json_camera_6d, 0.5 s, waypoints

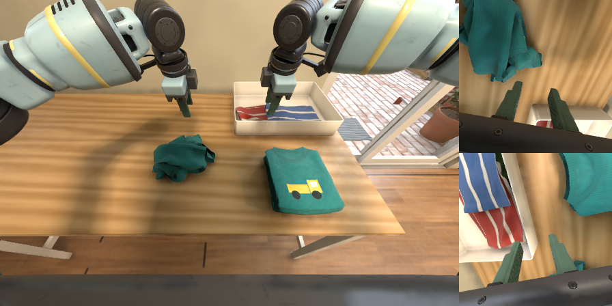R 125 -147 469, -1 46 89, 0 89 -46, 40. L -127 -140 465, 0 46 89, 0 -89 46, 40. Base. Head 0 50. Camera 1248, 0 -64 -77
{"right": {"position": [0.125, -0.147, 0.469], "rotation": [1.000, 0.000, 0.008, 0.004, 0.889, -0.458], "gripper": 0.040}, "left": {"position": [-0.127, -0.140, 0.465], "rotation": [-1.000, -0.004, 0.000, 0.003, -0.888, 0.460], "gripper": 0.040}, "base": [0.000, 0.000, 0.000], "head": [0.000, 0.874]}

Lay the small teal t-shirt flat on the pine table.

{"right": {"position": [0.125, -0.147, 0.468], "rotation": [1.000, 0.000, 0.008, 0.004, 0.889, -0.457], "gripper": 0.040}, "left": {"position": [-0.127, -0.140, 0.465], "rotation": [-1.000, -0.004, 0.000, 0.003, -0.888, 0.460], "gripper": 0.040}, "base": [-0.009, 0.080, 0.001], "head": [0.000, 0.872]}
